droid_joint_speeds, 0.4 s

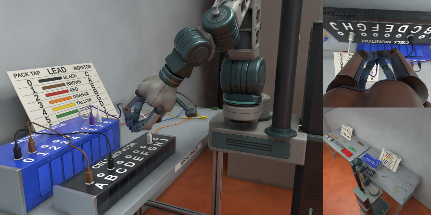R joints -91 5 2 136 45 30 10, 286 408 140, 62 -1 -79, 53 74 41, 3, tips 0 -5 156, 10 0 158, 0 17 155, -17 0 155. Torso joints 594. Base. Camera -119 1043 360, 45 -87 -23, -89 -46 -1

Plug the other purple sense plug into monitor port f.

[-0.05, 0.01, 0.06, 0.33, -0.11, -0.41, 0.41, 1.00, 0.000, 0.000, 0.000, 0.000, 0.000, 0.000, 0.000, 0.000, 0.000, 0.000, 0.000, 0.000, 0.000, 0.000, 0.000, 0.000]
